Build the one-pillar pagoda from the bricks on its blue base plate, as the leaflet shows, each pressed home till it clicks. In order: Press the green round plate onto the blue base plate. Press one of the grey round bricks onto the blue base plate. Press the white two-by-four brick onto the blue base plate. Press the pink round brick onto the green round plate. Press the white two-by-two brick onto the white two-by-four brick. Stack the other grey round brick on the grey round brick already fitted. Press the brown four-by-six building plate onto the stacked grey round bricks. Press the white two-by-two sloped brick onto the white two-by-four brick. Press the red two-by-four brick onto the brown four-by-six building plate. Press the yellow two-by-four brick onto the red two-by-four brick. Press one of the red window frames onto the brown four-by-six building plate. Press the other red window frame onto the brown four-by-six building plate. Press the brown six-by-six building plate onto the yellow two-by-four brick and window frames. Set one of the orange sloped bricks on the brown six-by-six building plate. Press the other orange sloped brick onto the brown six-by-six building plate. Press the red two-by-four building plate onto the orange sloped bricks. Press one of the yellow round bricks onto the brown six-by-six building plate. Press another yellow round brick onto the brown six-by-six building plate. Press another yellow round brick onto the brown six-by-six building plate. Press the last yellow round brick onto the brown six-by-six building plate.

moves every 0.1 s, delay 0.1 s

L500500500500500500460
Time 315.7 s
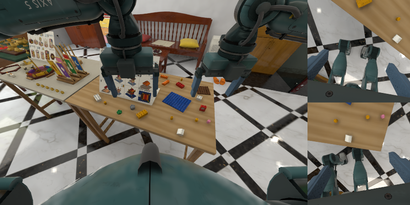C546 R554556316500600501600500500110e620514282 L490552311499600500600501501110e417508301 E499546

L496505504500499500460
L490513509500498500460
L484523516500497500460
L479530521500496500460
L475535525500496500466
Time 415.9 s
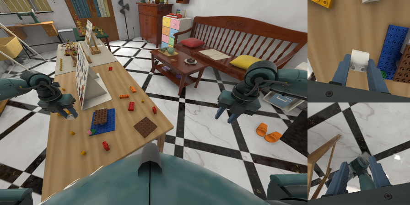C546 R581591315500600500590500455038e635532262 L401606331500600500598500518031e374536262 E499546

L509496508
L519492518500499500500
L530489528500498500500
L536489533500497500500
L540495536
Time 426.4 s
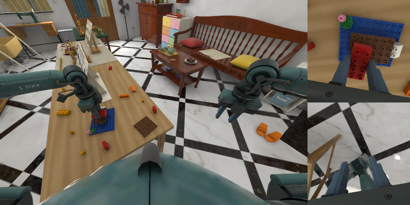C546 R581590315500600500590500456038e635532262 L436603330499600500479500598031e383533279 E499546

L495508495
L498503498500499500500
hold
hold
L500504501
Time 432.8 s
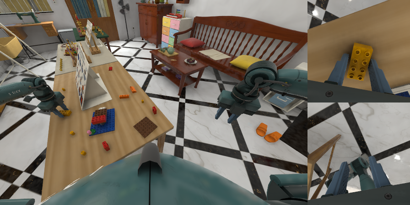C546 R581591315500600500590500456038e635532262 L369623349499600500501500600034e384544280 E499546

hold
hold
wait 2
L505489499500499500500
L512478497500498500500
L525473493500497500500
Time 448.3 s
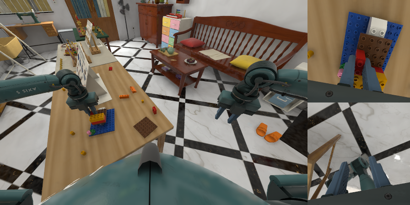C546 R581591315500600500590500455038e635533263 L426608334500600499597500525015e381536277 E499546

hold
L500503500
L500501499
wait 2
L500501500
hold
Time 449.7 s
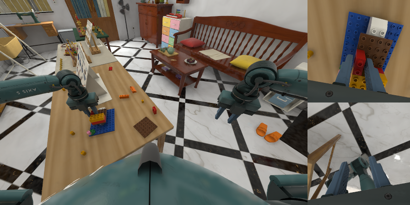C546 R581591315500600500590500455038e635533262 L426608334500600499597500525024e381536277 E499546

L500488500
L501476501
L509468502
L519469504500499500514e508485511
L535480507500498500500
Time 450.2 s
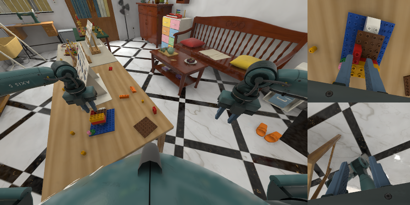C546 R581591315500600500590500455038e635533262 L430597335500600500597500525025e382532278 E499546

L547492509500497500500
L553501510499497500500
L553504510500497500500
L553506510500497500500
L553507510500496500500
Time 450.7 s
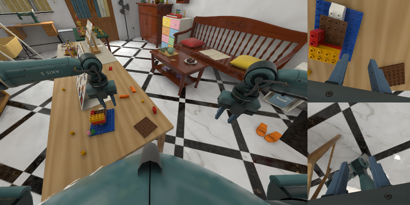C546 R581591315500600500590500456038e635533263 L456596340500600499595501530038e397530295 E499546

L553508510500496499500
L553508511501497499500e542501527
L553509510501497500500
L552510510500497500500
L552512510500497500500
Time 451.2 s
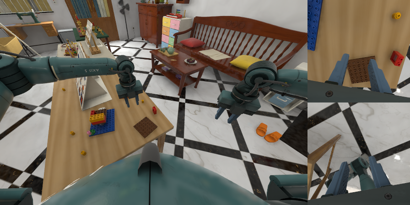C546 R581591315500600500590500456038e635533263 L483600345499600499593501536038e420532308 E499546

L550513510501497499500
L545513509501498499500
L537513508501498500500
L527513505
L517512503
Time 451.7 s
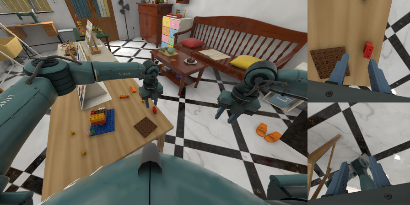C546 R581591314500600500590500456038e635533262 L504607349499600500592501540038e438537313 E499546

L508508502500500499500
hold
hold
hold
L499507505500502500500
L499515509500504500500
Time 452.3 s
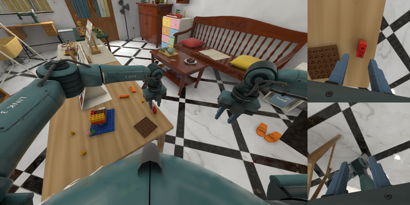C546 R581591315500600500590500456038e635533262 L507609349500600500592500540038e443539313 E499546

L499521507500504500500
L500522503
L500519501
L500514500
L500507500
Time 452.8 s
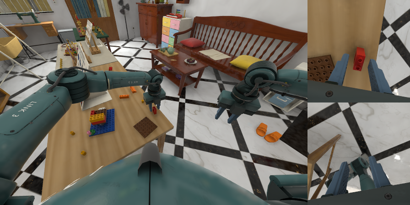C546 R581591315500600500590500455038e635533262 L507619352500600500593500536038e445545313 E499546

L500503500
hold
L500500500501500501462
hold
L500500500500500500500
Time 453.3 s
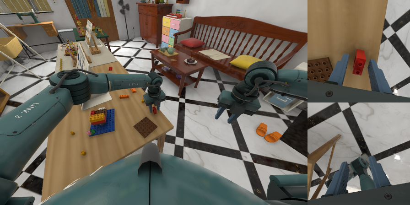C546 R581591315500600500590500455038e635533262 L507621352499600501593500536038e446545313 E499546

hold
hold
hold
hold
hold
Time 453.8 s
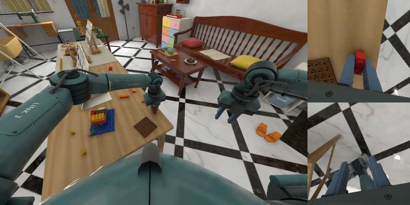C546 R581591315500600500590500455038e635533262 L507621352500600500593500536015e446546313 E499546

hold
hold
L495489499
L488479497500501500500
L473474495500502500500
L459477493500502500500
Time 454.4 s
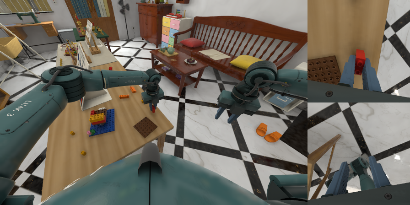C546 R581591315500600500590500456038e635533262 L503615351500600501594500535015e443543313 E499546

L450479492500502500500
L447482490499503500500
L447484490499503500500e453485483
L446486490500503501500
L445487490500503501500
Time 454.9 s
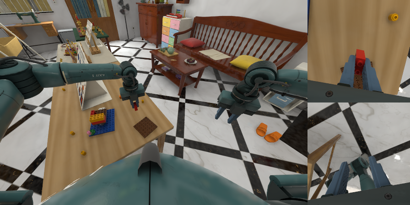C546 R581591314500600500590500455038e635533262 L474604346500600501595500530015e413534306 E499546

L445489491
L445491491499502500500
L446493491500503500500
L450498491
L457502492500502501500
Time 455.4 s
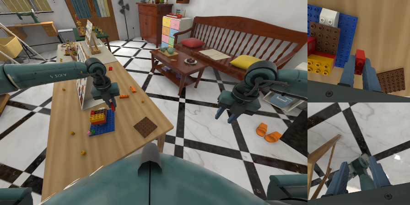C546 R581591315500600500590500456038e635533262 L446600342501600501597499526015e392532291 E499546

L470508494
L481511497
L491509499
hold
hold
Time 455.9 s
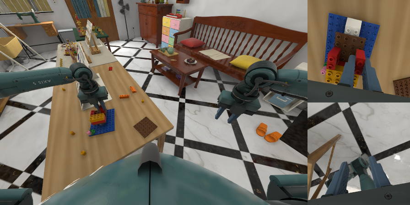C546 R581591314500600500590500455038e635533262 L437604340500600501597500525015e388534286 E499546

hold
L502502496499500499500
L503504492499499499500
L502505492
L501505495e499499499
L500504498e501498501
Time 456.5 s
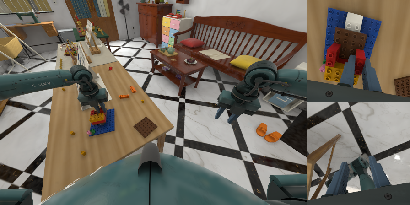C546 R581592315500600500590500456038e635533262 L438606337500600500597500526015e387535285 E499546

L500503499
L500503500500500499500
L500502500
L500503500
L500503500
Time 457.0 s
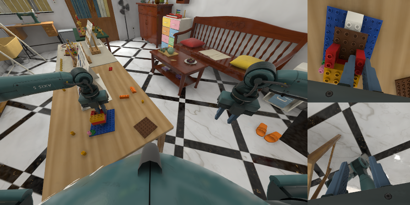C546 R581592315500600500590500456038e635533263 L438607337501600500597499526015e387535285 E499546

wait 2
L500504499
L499506499
L499506499
hold
L500502500
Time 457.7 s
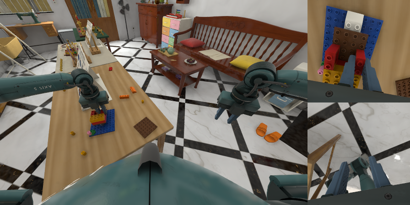C546 R581592315500600500590500455038e635533263 L438608337501600500597499526015e387535285 E499546

L500500500
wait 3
L500500500500500500510
L500500500500500500509
hold
hold
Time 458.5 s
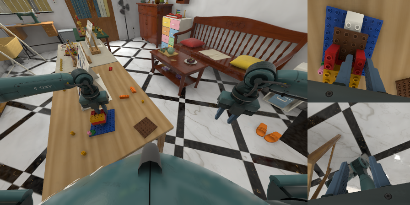C546 R581592315500600500590500455038e635533262 L438608337501600500597499526024e387535285 E499546

L500498500
L500487500
L502475499
L510469497500497500500
L521470495500494500540
L537484492499491500540
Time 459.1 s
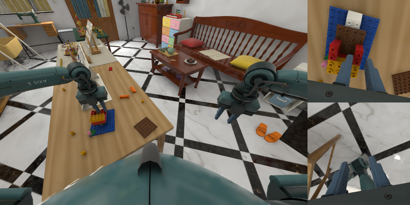C546 R581592315500600500590500455038e635533263 L439600337501600500596499527024e387533284 E499546

L548499489499489500540e521494523
L553510487499488501540
L554513487500487500540
L554515487500487500540
L552516487500487500540
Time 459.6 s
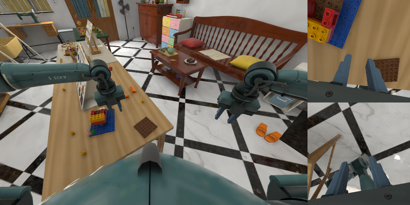C546 R581592315500600500590500456038e635533263 L465599330500600500588500548038e402531299 E499546

L551517488500487500540
L550519489500487499540e541509523
L545520490500488499540e539508519
L537519491500490500540
L526518493500493500532
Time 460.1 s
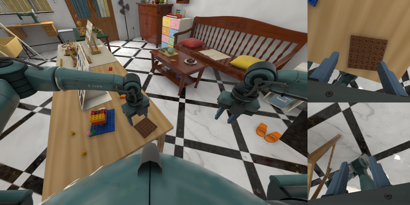C546 R581592314500600500590500456038e635533263 L490609324500600500575500566083e422535309 E499546

L516515496
L507509499
L502503500
hold
hold
